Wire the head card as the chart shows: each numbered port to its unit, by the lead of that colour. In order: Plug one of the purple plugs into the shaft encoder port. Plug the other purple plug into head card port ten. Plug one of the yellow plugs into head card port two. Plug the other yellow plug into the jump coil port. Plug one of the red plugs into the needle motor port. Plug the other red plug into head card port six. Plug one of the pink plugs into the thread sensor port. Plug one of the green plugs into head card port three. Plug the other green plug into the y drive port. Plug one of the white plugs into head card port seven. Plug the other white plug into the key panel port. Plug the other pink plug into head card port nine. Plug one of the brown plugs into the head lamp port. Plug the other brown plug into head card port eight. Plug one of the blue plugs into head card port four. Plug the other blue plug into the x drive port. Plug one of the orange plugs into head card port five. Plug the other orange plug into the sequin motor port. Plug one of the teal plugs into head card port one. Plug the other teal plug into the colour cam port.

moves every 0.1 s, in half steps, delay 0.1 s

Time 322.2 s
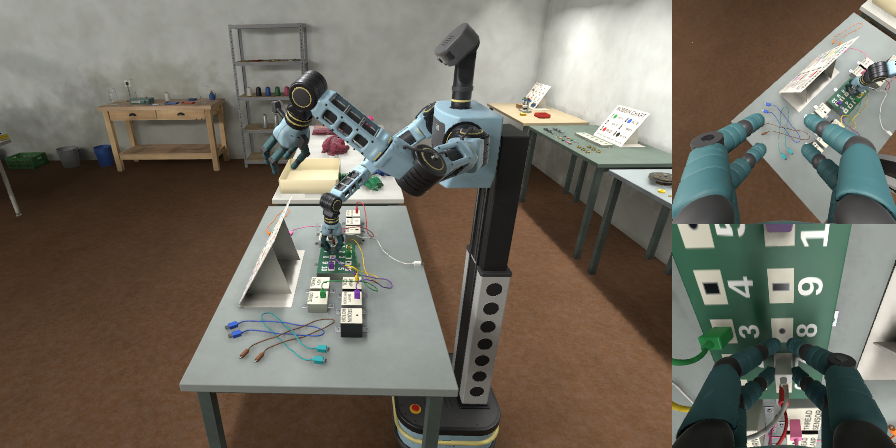C526 R494709625500599511400500506005t519489631i519510631m481514632r481485632e548621661 L466577499463583542575500567040t519528631i519472631m481472631r481528631e548576472

R503510494
hold
hold
R503510496
R503512501
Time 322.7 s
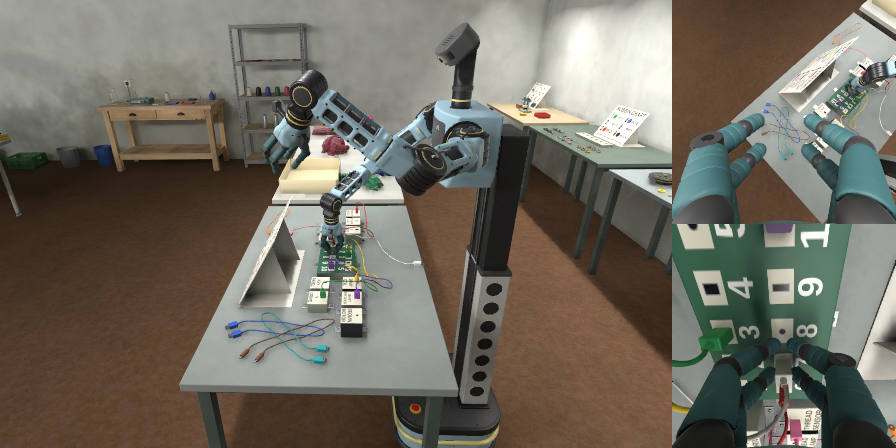C526 R494709625500599512400500506005t519489631i519510631m481514632r481485632e548621661 L466577499463583542575500567040t519528631i519472631m481472631r481528631e548576472

hold
hold
hold
hold
R502504499
R504498498
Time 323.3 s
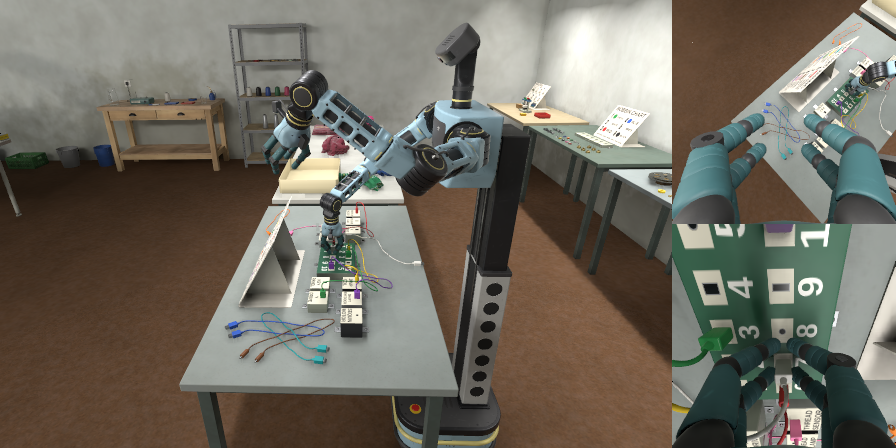C526 R494710625500599512400500506005t519489631i519510631m481514632r481485632e548621660 L466577499463583542575500567040t519528631i519472631m481472631r481528631e548576472

R502496499
hold
R504496498
R504498498
R504502498
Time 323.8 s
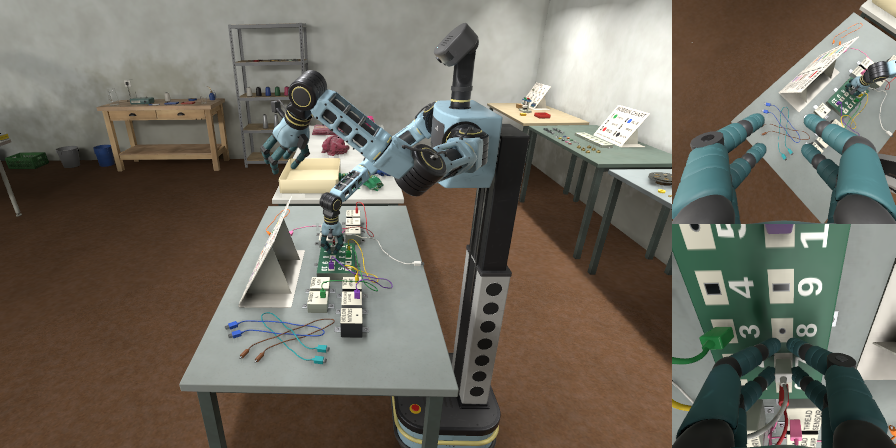C526 R494709625500599511400500506005t519489631i519510631m481514632r481485632e548621662 L465577499463583542575500567040t519528631i519472631m481472631r481528631e548576472

R504506498t500494500i500507500m500467478r500534478
Rt500483500i500518500m500479484r500523483
Rm500481485r500521485
R502504499m500484487r500518487
Rm500486490r500515490
Rm500488493r500514492
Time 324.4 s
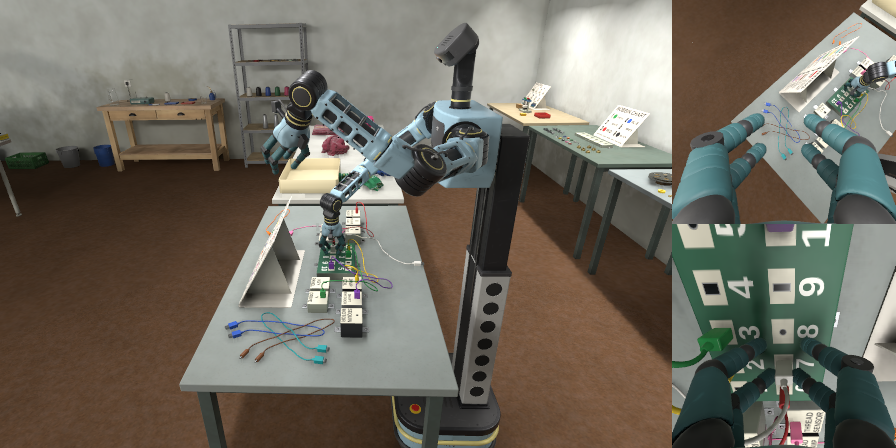C526 R494710625501599511400500506037t519473631i519526631m481515628r481485629e549621661 L465577499463583542575500567040t519528631i519472631m481472631r481528631e548576472

Rm500490495r500512493
Rm500492496r500510495
Rm500494498r500508496
Rm500496499r500506498
Rm500499500r500504499
Rm500501501r500502500
Rm500503501r500499500
Rm500505502r500498501
Rm500507502r500496501
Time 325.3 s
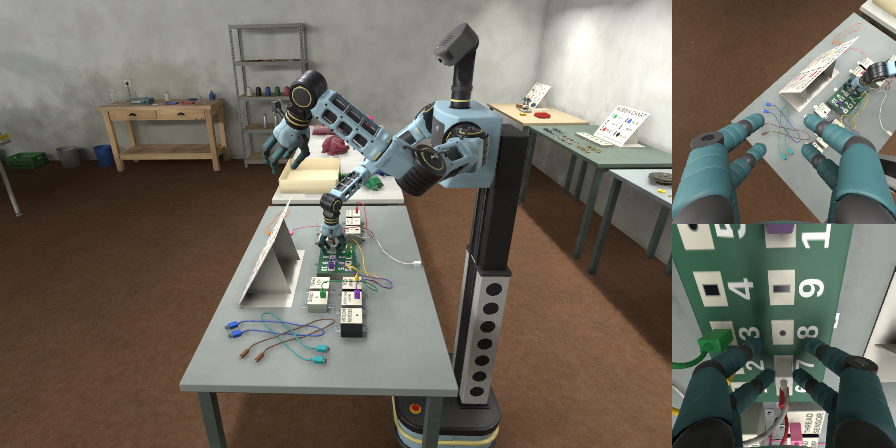C526 R494710625500599510400500506040t519472631i519528631m481518628r481482628e549621661 L465577499463583542575500567040t519528631i519472631m481472631r481528631e548576472

Rm500509503r500494502
Rr500492502
Rm500505501r500493502
Rr500495501
Rr500497501
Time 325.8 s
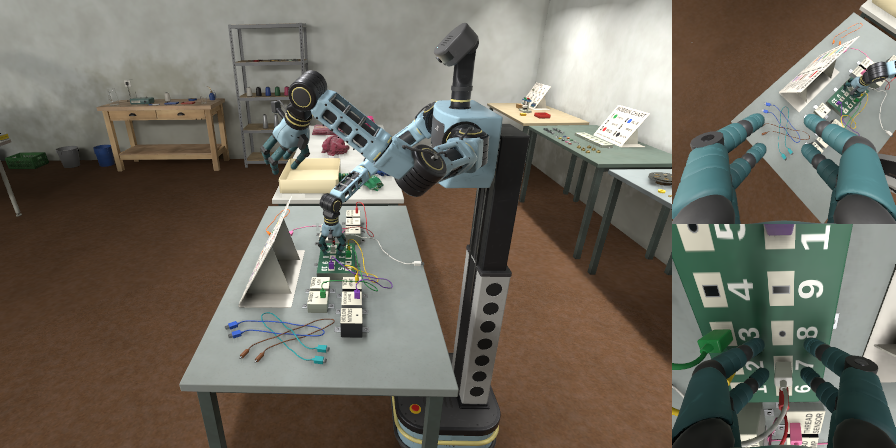C526 R494710624500599510400500506040t519472631i519528631m481527631r481474630e549621661 L465577499463583542575500567040t519528631i519472631m481472631r481528631e548576472

hold
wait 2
R504470503e492484515
R504436503497500499500
R506392503491500500500
R520364503482498500500
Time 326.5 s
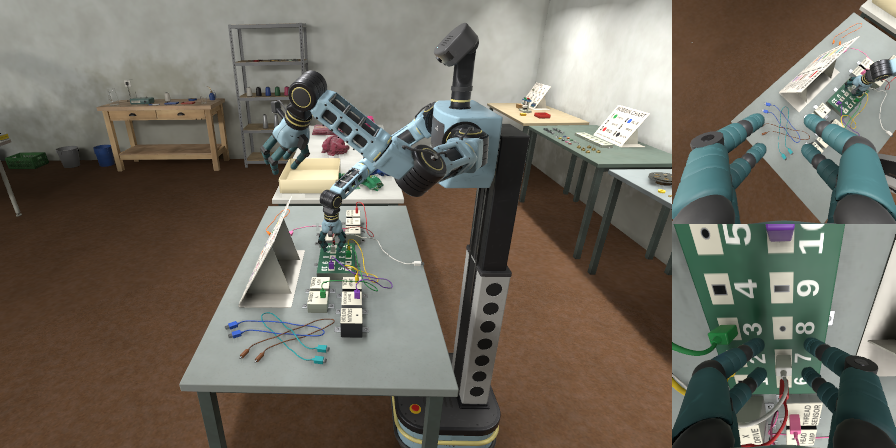C526 R494704624500600510400500506040t519472631i519528631m481528631r481472631e548619664 L465577499463583542575500567040t519528631i519472631m481472631r481528631e548576472

R555364501475492500500
R596382497468484499500
R637420494464472496500e575468610
R660452491460460496500
R673476491455450492500
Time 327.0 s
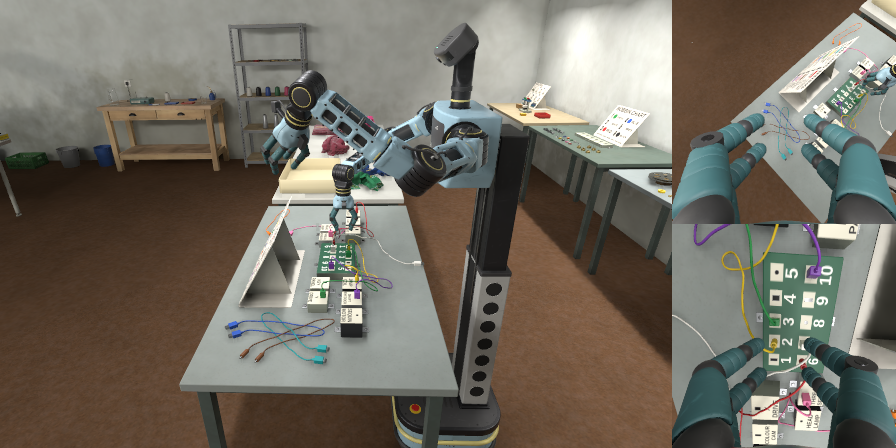C526 R509681623500600490400499496040t519472631i519528631m481528631r481472631e556612684 L465577499463583542575500567040t519528631i519472631m481472631r481528631e548576472

R676488491453446488500
R675492490454446486500
R671494490458452484500
R648494490468464485500
R620496492478476489500
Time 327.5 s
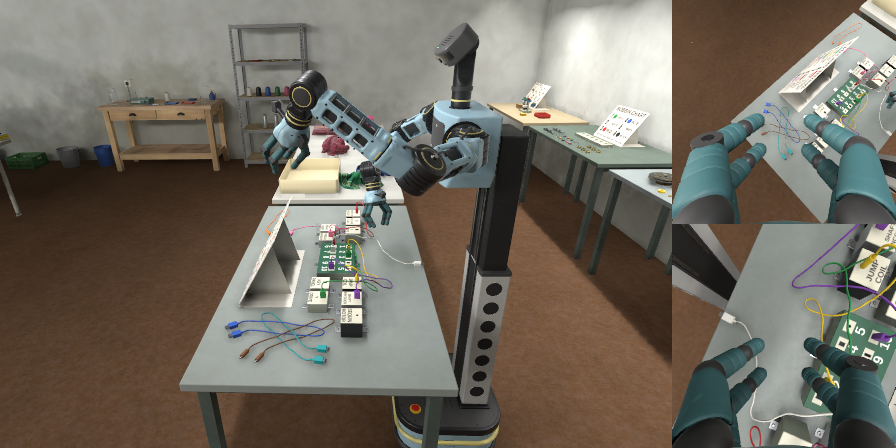C526 R544679621515592463408499462040t519472631i519528631m481528631r481472631e576606700 L465577499463583542575500567040t519528631i519472631m481472631r481528631e548576472

R578498493487486493500
hold
hold
hold
R503500501499500498500
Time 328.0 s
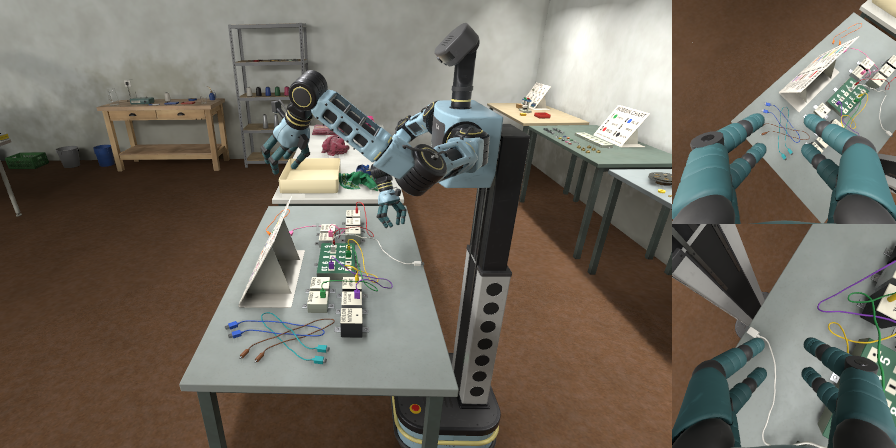C526 R557678619521588458411500454040t519472631i519528631m481528631r481472631e582603704 L465577499463583542575500567040t519528631i519472631m481472631r481528631e548576472

hold
hold
hold
B501500504
B505499515
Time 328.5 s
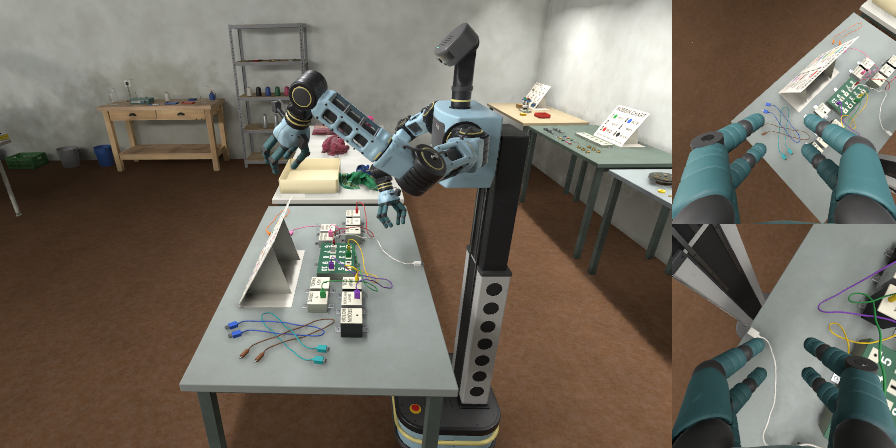C526 R557678619522588458411500454040t519472631i519528631m481528631r481472631e582603704 L465577499463583542575500567040t519528631i519472631m481472631r481528631e548576472

B511498531
B516497547
B520496559
B523496568
B525496573
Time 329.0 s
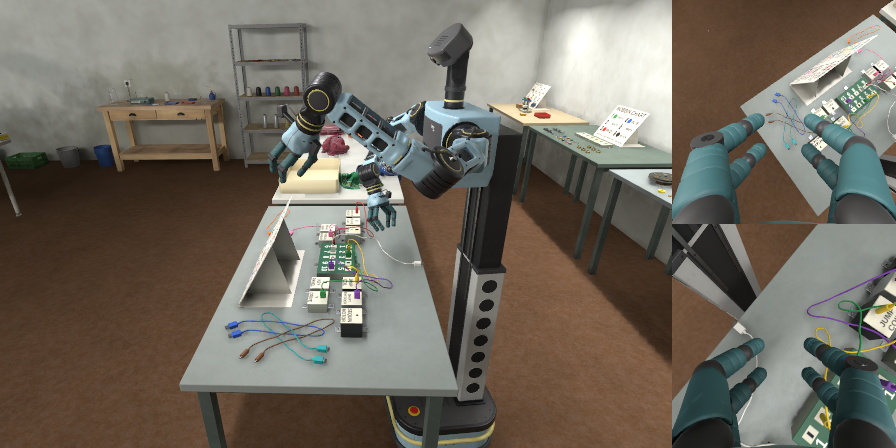C526 R545678612528588462419500442040t519472631i519528631m481528631r481472631e562603700 L472577480457583536564500577040t519528631i519472631m481472631r481528631e556576466

B525496573
B523496568
B520496560
B516497548
B511498533
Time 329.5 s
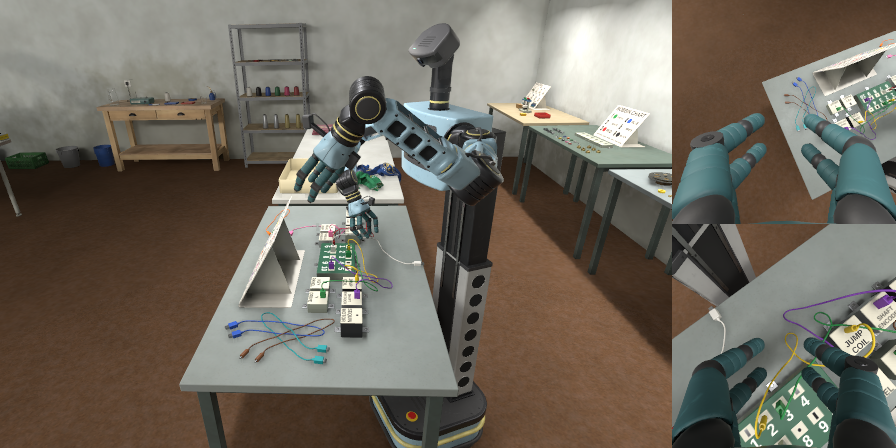C526 R528678597536588469435500424040t519472631i519528631m481528631r481472631e522603686 L489578451450583525544500590040t519528631i519472631m481472631r481528631e575576457

B505499516
hold
hold
hold
hold
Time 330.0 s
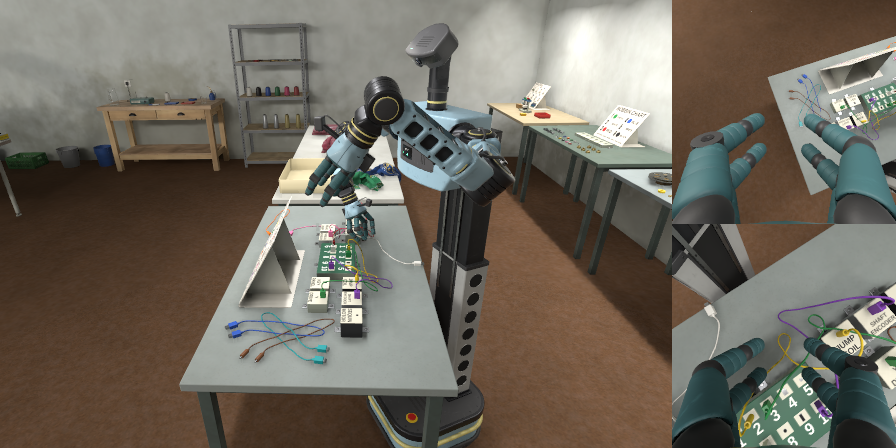C526 R526678594537588471439500421040t519472631i519528631m481528631r481472631e513603681 L493577446449583522540500592040t519528631i519472631m481472631r481528631e580576456

hold
hold
hold
hold
R529498512495496496500
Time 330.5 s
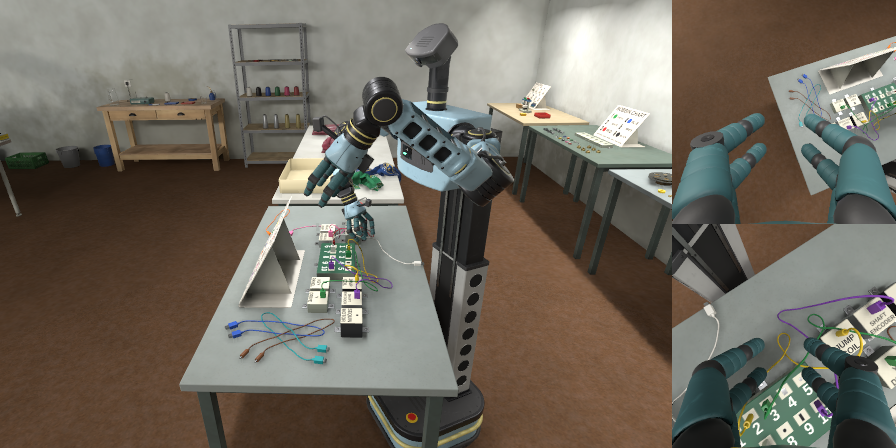C526 R525678594537588471438500421040t519472631i519528631m481528631r481472631e513603681 L492577446449583522540500592040t519528631i519472631m481472631r481528631e579576456

R556498525493490490500
R594498541484480479500
R619498551478470466500
R633498555474462455500
R633498555472454447500t500504500i500496500m500496500r500504500
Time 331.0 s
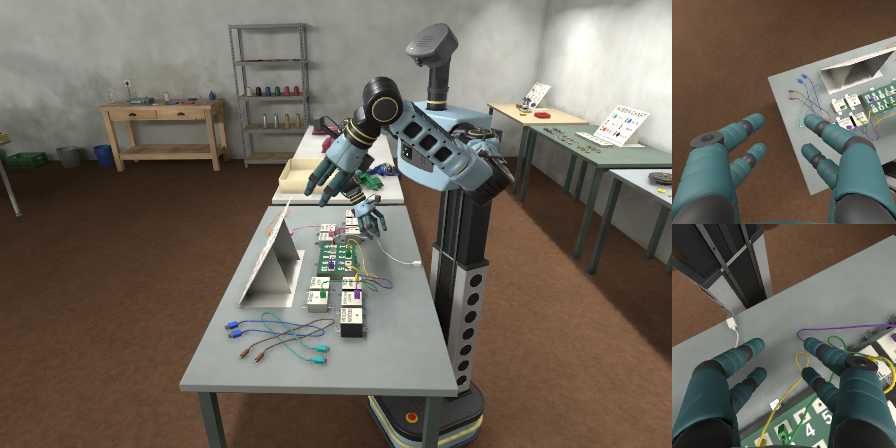C526 R541678600551580469448500414040t519472631i519528631m481528631r481472631e517600685 L493577446449583522540500592040t519528631i519472631m481472631r481528631e579576456

R629506552474450441500t500507499i500489498m500490498r500510498
R623522549476450438500t500503500i500496500m500497500r500503500
R613554543483458446500t500508498i500488497m500488497r500512497
R601586538488466456500t500499501i500502501m500502501r500498501
R589616532492476468500
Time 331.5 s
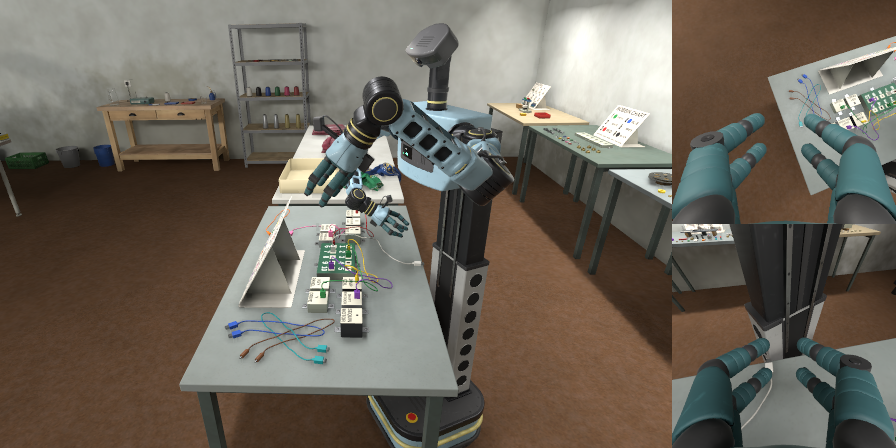C526 R566682610585548480478500402024t519479630i519519630m481519630r481481630e519608683 L493577446449583522540500592040t519528631i519472631m481472631r481528631e579576456

R576630528495484478500t500496501e521594433
R561620522499490485500
R547598516501494493500
R528562510501496497500i500501500r500499500
R515532508
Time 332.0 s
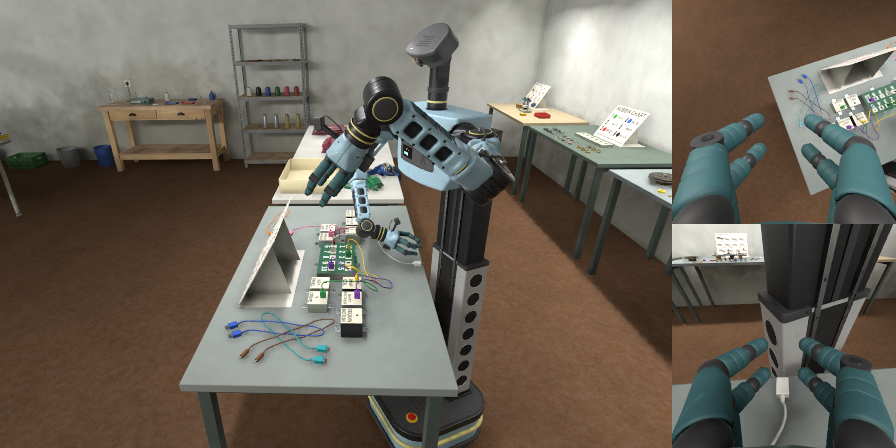C526 R580705615593534488487500401031t519476631i519523631m481523631r481477631e524626671 L493577446449583522540500592040t519528631i519472631m481472631r481528631e579576456

hold
hold
hold
R498528501
R496554502
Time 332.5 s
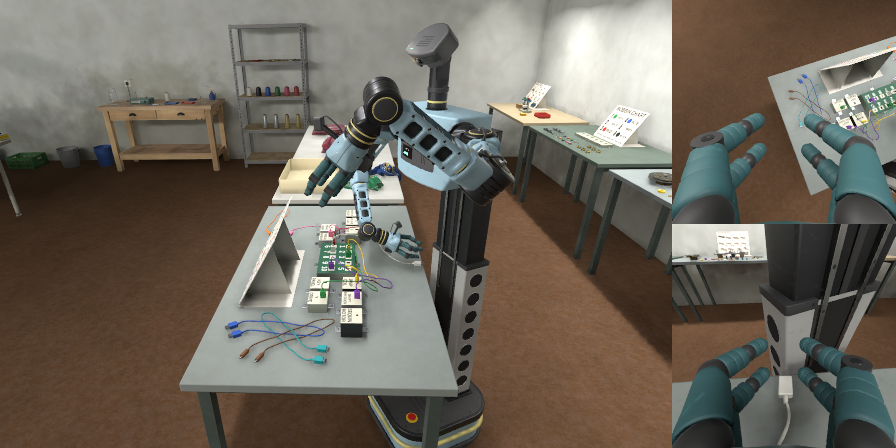C526 R581708616593534489488500401032t519476631i519524631m481524631r481476631e525629669 L493577446449583522540500592040t519528631i519472631m481472631r481528631e579576456

R496564502501500502500
R498554501
R500536500
R500524500
R501512502
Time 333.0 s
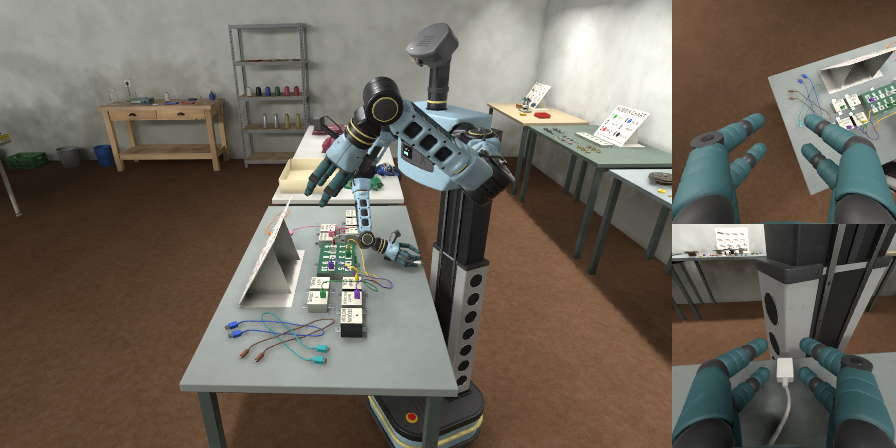C526 R580718616593534489488500401032t519476631i519524631m481524631r481476631e528634662 L493577446449583522540500592040t519528631i519472631m481472631r481528631e579576456

hold
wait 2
Rt500505500i500494500m500495500r500505500
hold
Rt500505500r500506500
Rt500505500i500494500m500494500r500506500
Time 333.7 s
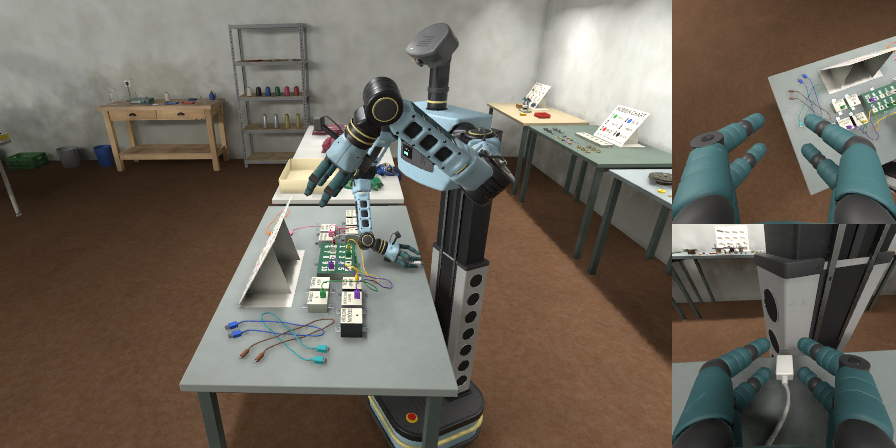C526 R580719616593535489488500401025t519479631i519521631m481522631r481478631e528635661 L493577446449583522540500592040t519528631i519472631m481472631r481528631e579576456

Rt500505500i500494500m500494500r500506500
Rt500505500i500494500m500494500r500506500
Rt500505500i500494500m500494500r500506500
Rt500505500i500494500m500498500r500501500
Rt500505500i500494500m500498499r500501499
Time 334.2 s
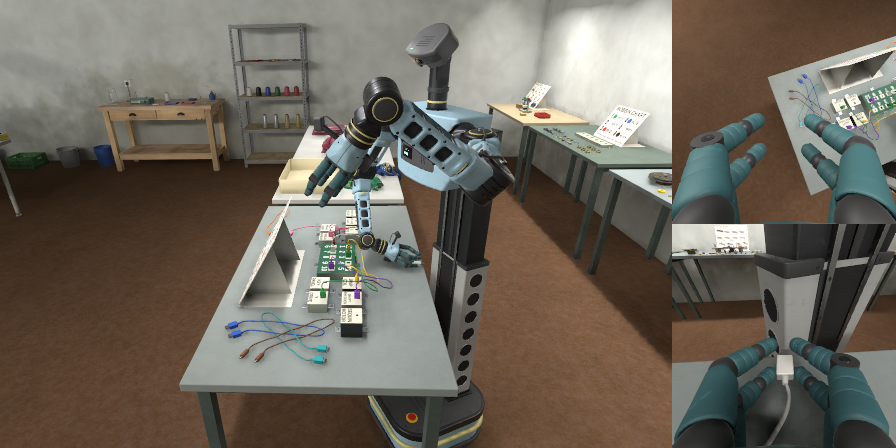C526 R580719616593535489488500401010t519486631i519513631m481518632r481484632e528635661 L493577446449583522540500592040t519528631i519472631m481472631r481528631e579576456

Rt500505500i500494500
Rt500505500i500495500
Rt500501500i500498499m500496499r500503499
Rt500507496i500488494m500485495r500514495
Rt500516490i500475483m500470485r500528485
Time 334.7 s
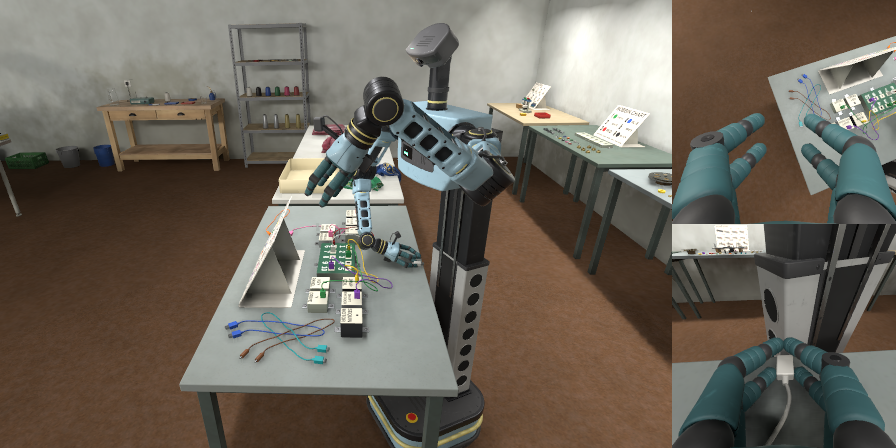C526 R580719616593535489488500401000t519492632i519507632m481518632r481484631e528635661 L493577446449583522540500592040t519528631i519472631m481472631r481528631e579576456

Rt500520487i500470478m500465480r500534480
Rt500514492i500478486m500471486r500527486
Rt500502498i500494496m500483495r500514495
R502496504t500494501i500506501m500493499r500504500
R502488504t500494501i500508501r500503500
R502474504m500492499r500505500
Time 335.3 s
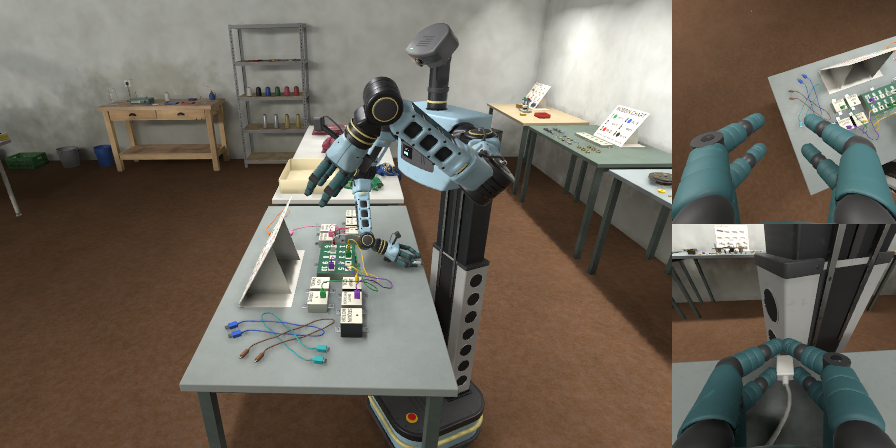C526 R580719616593535489488500401000t519492630i519505630m481517632r481485631e528635662 L493577446449583522540500592040t519528631i519472631m481472631r481528631e579576456

R501462502t500498501m500491498r500507499
R501448502m500490498r500509498
R503442501i500500501m500490497r500510497
R501454502i500499500m500489496r500511496
Rt500501500m500488496r500512496
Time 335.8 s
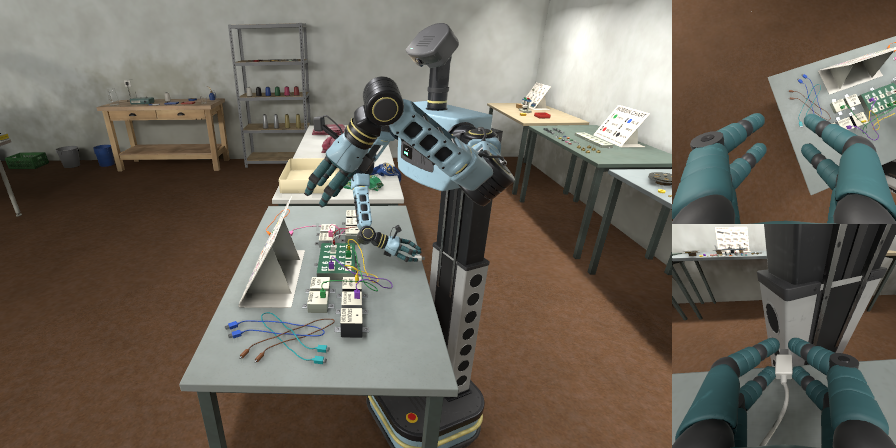C526 R580711616593535489488500401008t519488631i519512631m481516633r481484633e526630667 L493577446449583522540500592040t519528631i519472631m481472631r481528631e579576456

Rm500487496r500513496
Rt500501500i500499500m500486495r500514495
Rr500515494
Rm500485494r500516494
Rm500484493r500517493
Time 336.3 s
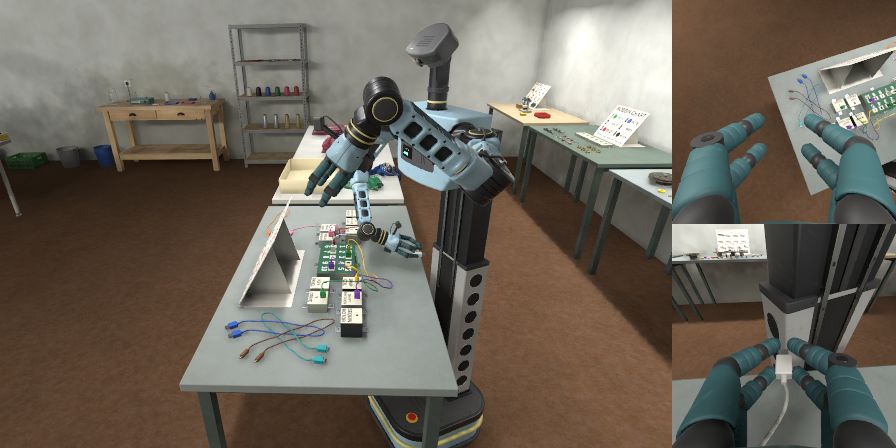C526 R580708616593535489488500401006t519489631i519511631m481515633r481484633e526629669 L493577446449583522540500592040t519528631i519472631m481472631r481528631e579576456

R500496500m500483493r500518493
R494474497500496500500m500482493r500519492e484488504
R483448493500492500500m500482492e472478508
R470412486502484499500m500481492r500520491
R463384481506476499500m500480491r500521491
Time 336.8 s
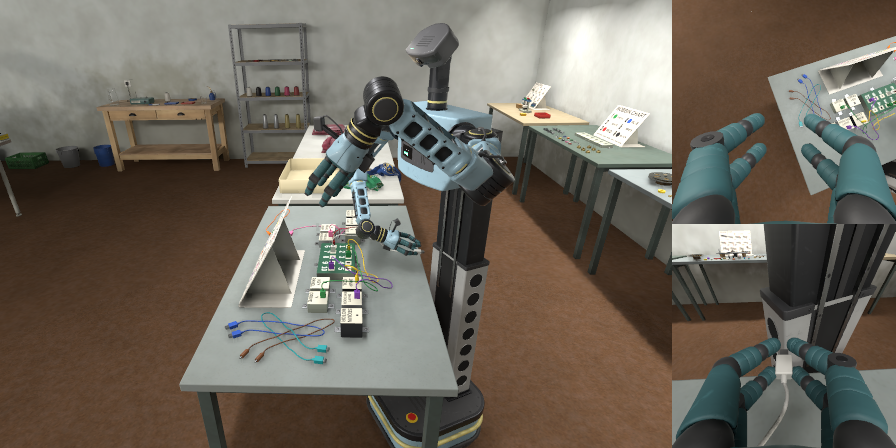C526 R579703615593535492491500400006t519489631i519511631m481515633r481484633e524627670 L493577446449583522540500592040t519528631i519472631m481472631r481528631e579576456

R457366475513468502500m500479491r500522490
R454360472520460508500m500479490r500523490
R447368467524454519500m500478490r500523489
R435384462530452532500m500477489r500524488
R423416452533464546500r500525488
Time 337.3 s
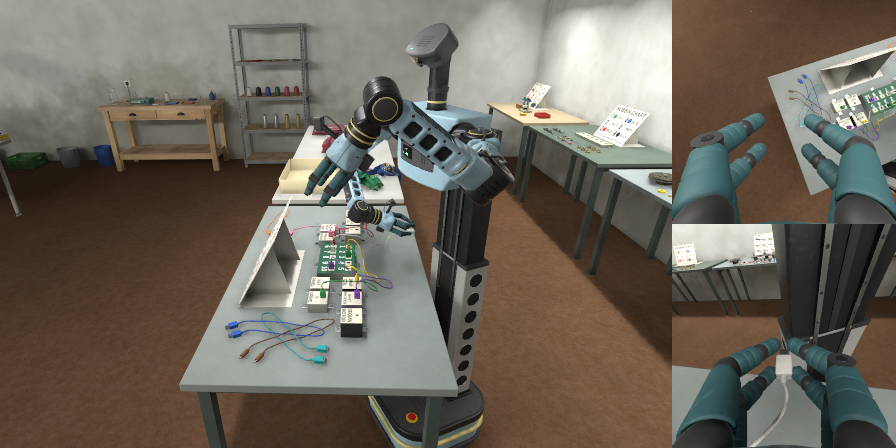C526 R569677610590541518514511402005t519489631i519511631m481515633r481485633e514620669 L493577446449583522540500592040t519528631i519472631m481472631r481528631e579576456

R414448448536480556500m500476488r500526487e435488414
R410476445537498562500m500475487
R411492447536512565500m500474487r500527486
R415500450533520564500m500474486
R418504451532526565500m500473486r500528485
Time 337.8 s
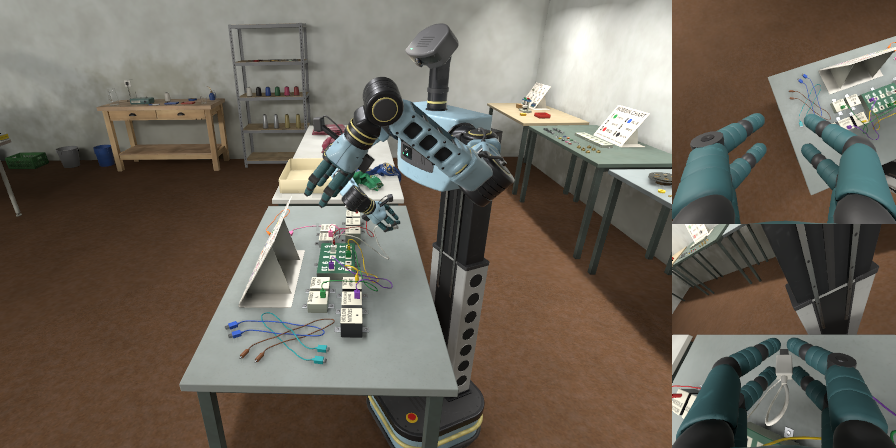C526 R551669599566564538511542410005t519489631i519511631m481515632r481485632e502618653 L493578446449583522540500592040t519528631i519472631m481472631r481528631e579576456

R419506452529530564500m500472485r500529485
R419506452526534563500r500529484
R417506453524538562500m500471484r500530484
R417506453521540561500m500470484r500531483
R415508454519542562500m500469483e479474450
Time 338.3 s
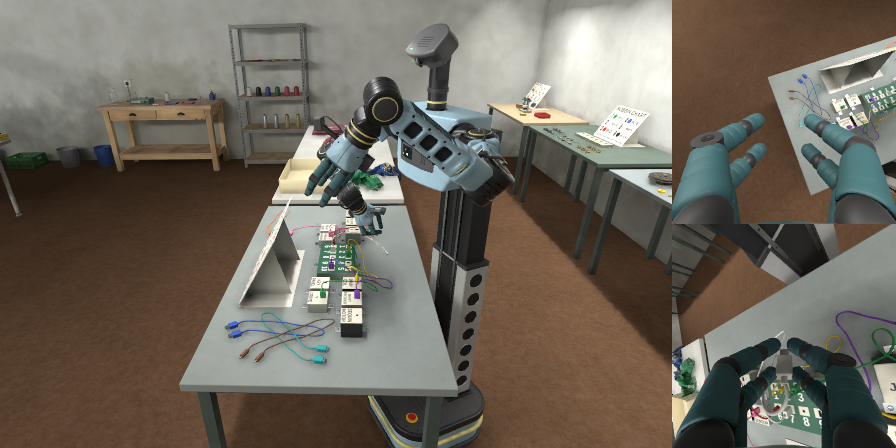C526 R533670589543580541470556423005t519489631i519511631m481515632r481485632e496614642 L493577446449583522540500592040t519528631i519472631m481472631r481528631e579576456

R415508454516544561500r500532482e475460448
R413508455514546561500m500468482e476458449
R412508456511548560500r500533481
R410514457507550557500m500467481r500534481
R410522457506552555500m500466481r500534480
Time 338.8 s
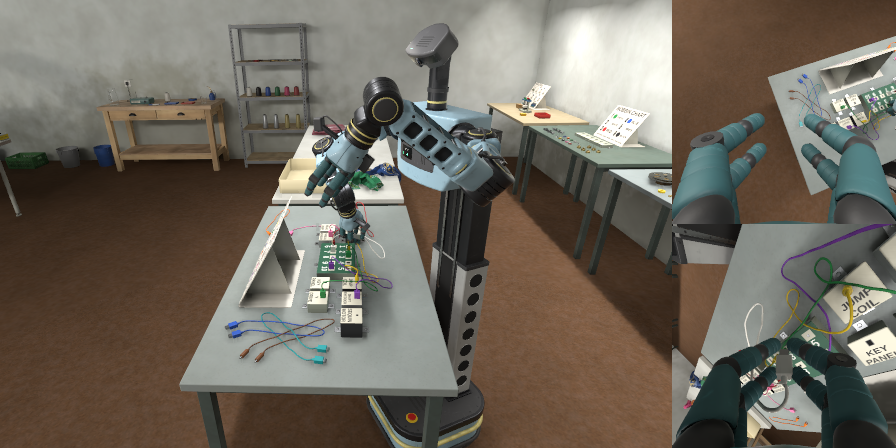C526 R515673579520589541427541446005t519489631i519511631m481515632r481485632e492608631 L493578446449583522540500592040t519528631i519472631m481472631r481528631e579576456

R409540460502556551500m500466480r500535479
R413556462498558548500m500465479
R416578465496562545500r500536478
R422592468494562541500m500464478
R432592474492552531500m500463478r500537477
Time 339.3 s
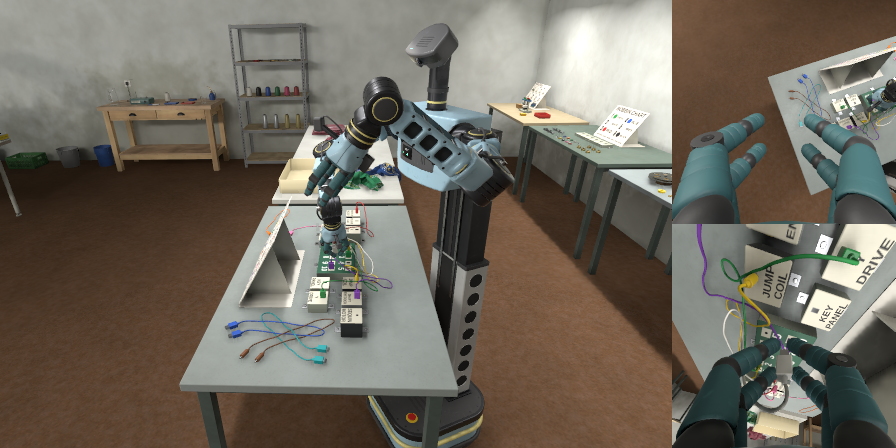C526 R496683570505592538402512483005t519489631i519511631m481515632r481485632e493609623 L493577446449583522540500592040t519528631i519472631m481472631r481528631e579576456

R447580480491538521500m500463477
R467552488490522512500m500462476r500538476
hold
R496510502m500461475r500539475
hold
